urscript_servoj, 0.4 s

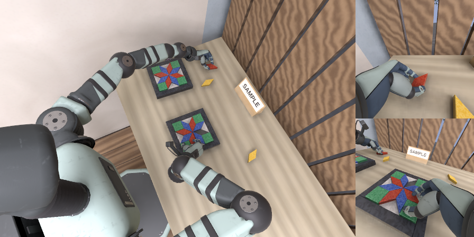R joints 99 10 59 126 55 57 45, 410 37 44, 11 59 -80, 97 -24 -5, 20, tips 12 16 104, 13 61 105, 5 36 62, -8 34 55. L joints 80 33 57 36 1 -19 -18, 728 309 16, 25 -61 -75, -92 -38 0, 13, tips 12 -21 104, 12 -56 105, 5 -38 53, -9 -36 47. Torso joints 760. Base. Camera 234 -135 906, 21 31 -93, 83 -56 0
servoj([1.7327, 0.1820, 1.0344, 2.2075, 0.9520, 0.9954, 0.7819]) # right
rq_move(192) # right
set_thumb([0.012, 0.016, 0.104]) # right
set_index([0.013, 0.061, 0.105]) # right
set_middle([0.005, 0.036, 0.062]) # right
set_ring([-0.008, 0.034, 0.055]) # right
servoj([1.3977, 0.5770, 0.9965, 0.6347, 0.0140, -0.3235, -0.3129]) # left
rq_move(213) # left
set_thumb([0.012, -0.021, 0.104]) # left
set_index([0.012, -0.056, 0.105]) # left
set_middle([0.005, -0.038, 0.053]) # left
set_ring([-0.009, -0.036, 0.047]) # left
set_torso([0.760])
set_base([0.000, 0.000, 0.0000])

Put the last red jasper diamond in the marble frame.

servoj([1.7662, 0.2075, 1.0457, 2.2342, 0.9655, 0.9587, 0.7900]) # right
rq_move(183) # right
set_thumb([0.012, 0.014, 0.104]) # right
set_index([0.012, 0.065, 0.105]) # right
set_middle([0.005, 0.036, 0.061]) # right
servoj([1.4342, 0.6046, 0.9869, 0.7075, 0.0292, -0.2907, -0.3144]) # left
rq_move(255) # left
set_thumb([0.014, -0.032, 0.102]) # left
set_index([0.014, -0.046, 0.102]) # left
